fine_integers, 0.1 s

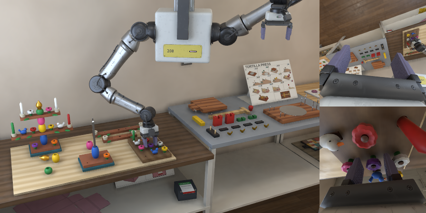R 232 -162 64, 15 8 -99, -49 87 0, 47. L 405 414 719, 0 0 -100, 0 -100 0, 94. Base. Camera 1999 90 1037, -92 -10 -39, -11 99 0
23205,-16193,6405,-7454,28810,641,4750,40511,41449,71863,-31411,-14,-8,9400,0,0,0

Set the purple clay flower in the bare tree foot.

23190,-16193,5926,-7434,28743,691,2949,40510,41441,71857,-31413,-14,-6,9400,4,-5,1
